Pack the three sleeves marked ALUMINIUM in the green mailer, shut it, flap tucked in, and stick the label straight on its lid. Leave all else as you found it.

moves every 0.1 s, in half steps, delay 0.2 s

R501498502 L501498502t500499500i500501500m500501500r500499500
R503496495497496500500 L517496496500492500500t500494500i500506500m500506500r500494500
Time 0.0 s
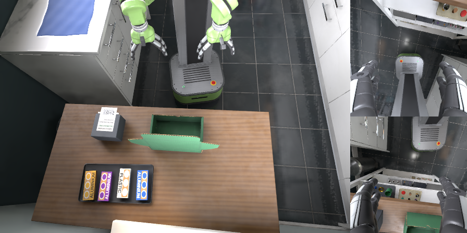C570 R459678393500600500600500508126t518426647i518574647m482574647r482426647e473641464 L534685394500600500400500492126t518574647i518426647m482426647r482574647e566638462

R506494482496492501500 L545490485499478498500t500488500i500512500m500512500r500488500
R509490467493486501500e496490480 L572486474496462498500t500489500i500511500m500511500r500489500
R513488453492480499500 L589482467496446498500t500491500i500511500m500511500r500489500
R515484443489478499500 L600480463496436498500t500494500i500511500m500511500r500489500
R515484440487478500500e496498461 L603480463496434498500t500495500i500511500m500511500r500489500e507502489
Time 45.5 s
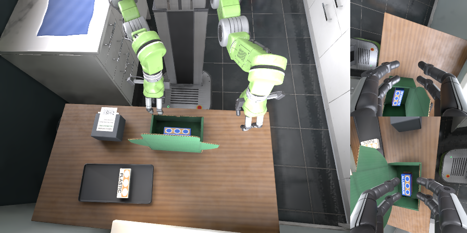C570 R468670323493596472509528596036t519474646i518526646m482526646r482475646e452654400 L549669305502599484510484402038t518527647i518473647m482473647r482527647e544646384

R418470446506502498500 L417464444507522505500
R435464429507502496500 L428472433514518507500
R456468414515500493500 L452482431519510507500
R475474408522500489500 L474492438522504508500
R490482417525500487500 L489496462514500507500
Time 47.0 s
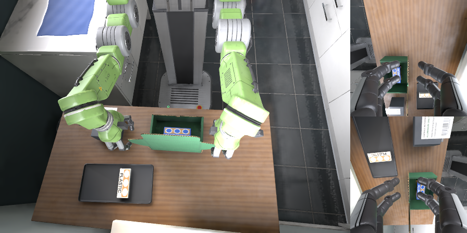C570 R445660292507600499510500599037t519474647i518527646m482527647r482473647e442626365 L524660284493600501489500401038t518527647i518473647m482473647r482527647e536621357

hold
hold
R501500502t500501500m500499500r500501500 L498502504t500499500
R513512503t500505500i500496500m500495500r500505500 L488514505t500495500i500505500m500505500r500495500
R524528501e511514501 L475528505t500495500
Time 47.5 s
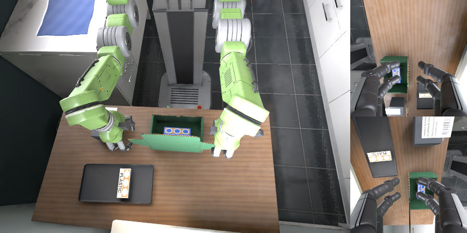C570 R445661292507600499510500599037t519474647i518527646m482527647r482474647e442627365 L524660284493600501489500401038t518527647i518473647m482473647r482527647e536621358

R525542502t500505500i500496500m500495500r500505500 L474540506t500495500i500505500m500505500r500495500
R520548502t500505500i500496500m500495500r500505500 L480546507t500495500i500505500m500505500r500495500e492524506
R513548503t500505500i500496500m500495500r500505500e505526503 L488548505t500495500i500505500m500505500r500495500e495522504
R505542503t500505500i500496500m500495500r500505500e503506503 L494542502t500495500i500505500m500505500r500495500e498526501
R501524502t500505500i500496500m500495500r500505500 L500526503t500495500i500505500m500505500r500495500e499522498
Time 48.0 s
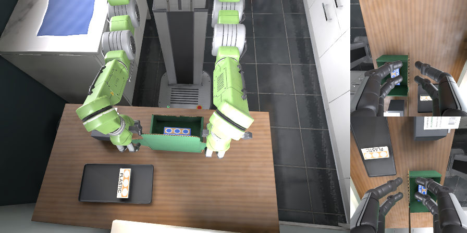C570 R450670292507600499510500599025t519481647i518522646m482520647r482480647e444632365 L519670285493600501489500401024t518520647i518480647m482480647r482520647e533627359

R500508503t500505500i500496500m500495500r500505500 Lt500495500i500505500m500505500r500495500
Rt500505500i500496500m500495500r500505500 Lt500495500i500505500m500505500r500495500
Rt500505500i500496500m500495500r500505500 Lt500495500i500505500m500505500r500495500
Rt500505500i500496500m500495500r500505500 Lt500495500i500505500m500505500r500495500
Rt500505500i500496500m500495500r500505500 Lt500495500i500505500m500505500r500495500
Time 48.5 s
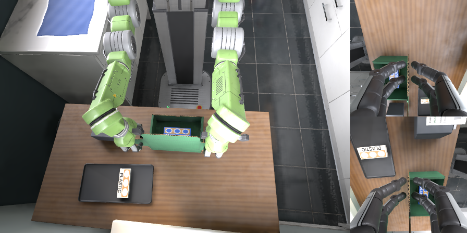C570 R451675292507600499510500599011t519489647i518516646m482513647r482487647e444634367 L519674285493600501489500401009t518512647i518487647m482487647r482513647e533631359

Rt500505500i500496500m500495500r500505500 Lt500495500i500505500m500505500r500495500
Rt499500500i500496500m500499500r500505500 Lt500498500i500503500m500505500r500495500
Ri500496500r500501499 Lt500496498i500506497m500506497r500495497
Rt500501499i500499500m500497499r500502499 Lt500490494i500516492m500515492r500486492
Rt500509496i500491496m500488495r500511495 Lt500484491i500524487m500523487r500478487
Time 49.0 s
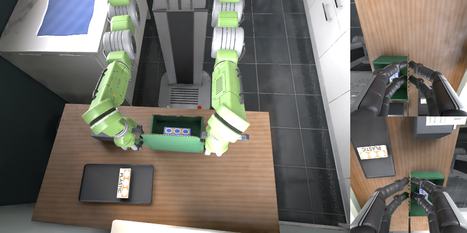C570 R451675292507600499510500599002t518493647i518511647m482509648r482493647e444634367 L519674285493600501489500401000t518507647i518491647m482491648r482508647e533631359

Rt500515493i500483491m500479490r500520490 Lt500483491i500524487m500523487r500477487
Rt500518490i500477487m500474485r500526485 Li500523487r500478488
Rt500517491m500474485r500525486
Rr500524486
hold
R498498504m500475486 L500498503
R500496506
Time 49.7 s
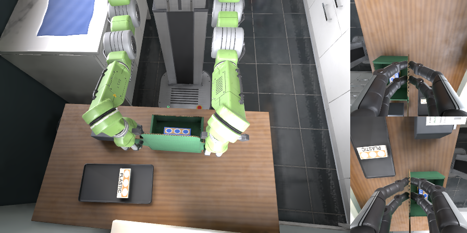C570 R451675292507600499510500599000t518496646i518509646m482508647r482495646e444634367 L519675285493600501489500401000t518506646i518493646m482493646r482506646e533631359

hold
hold
hold
R501498507500516500500 L499498508500484500500
R502498512500530500500 L497498513500466500500
R504498515500538500500 L497498515500460500500
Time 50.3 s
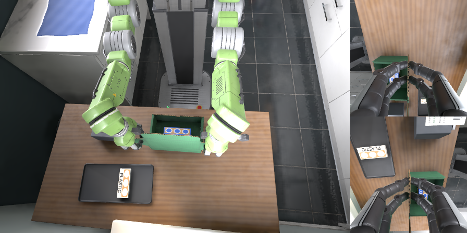C570 R451675292507600499510500599000t518496646i518509646m482508647r482495646e444634367 L519674285493600501489500401000t518506646i518493646m482493646r482506646e533631359

R504498515500538500500 L497498515500460500500
R506498513500538500500 L496500517500460500500
R506498513500538500500e505502512 L496500517500460500500
R507498512499538498500e504498515 L494500515498460501500
R509498514499540498500 L494498515498460501500
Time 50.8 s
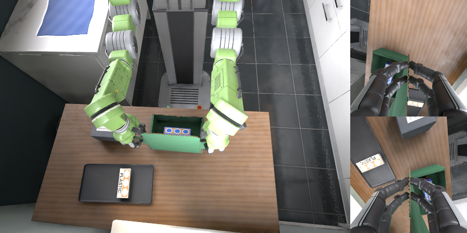C570 R451675295506600497541500591000t518496646i518509645m482508647r482495646e445637370 L519674288494600498523499403000t518506646i518493646m482493646r482506646e533635362

R510500515499540498500 L493500516500460503500
R509496514497540500500 L492498515498460501500
R509498514497540500500i500478489m500474486e503508510 L492500515498462501500e495508512
R512498514499540498500e506506510 L492500515498462501500e496504514
R512500514497540500500e507508512 L490500516498460501500
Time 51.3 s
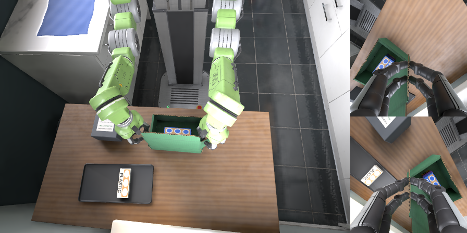C570 R453675298505600493570501571000t518496646i518509645m482508647r482495646e446640374 L517674291494600494556498417000t518506646i518493646m482493646r482506646e533639366

R512502514497538500500e506516510 L490502516497460503500e495508504
R510500512496538498500 L489500515497460503500
R513498512496540498500 L489500515497460503500
R513500512496540498500e504508515 L489500515494462502500
R513502512493540498500 L489502515493462504500
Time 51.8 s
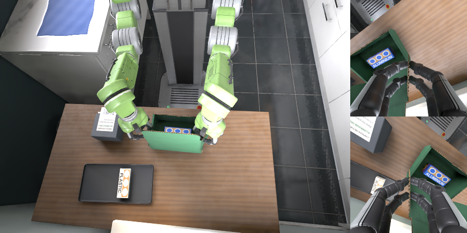C570 R455675300502599489591502542000t518496646i518509646m482508647r482495646e447643378 L515675294496599490582498442000t518506646i518493646m482493646r482506646e532642371

R514502514492538496500 L490502516493462504500
R514502514490538498500 L490502516492462506500
R514504514489538496500 L490504516490462506500
R513506515486536496500e503518510 L489506517487464506500e498530528
R512508521481532495500 L490508522482468507500
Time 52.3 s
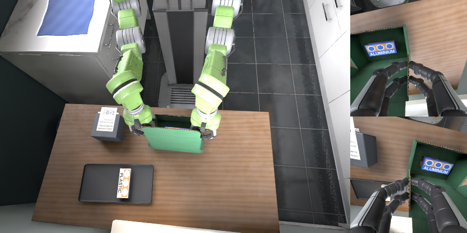C570 R459676303499598482600502507000t518496646i518509646m482508647r482495646e449648383 L513675297497598483597498475000t518506646i518493646m482493646r482506646e531648375

R513512525475530498500 L493512526476470509500
R512518529469522497500 L496518532471478509500
R509522532465514498500 L499522533465486508500
R506526535463506502500 L500526534463494505500
R504530533461502504500 L501528533461498504500
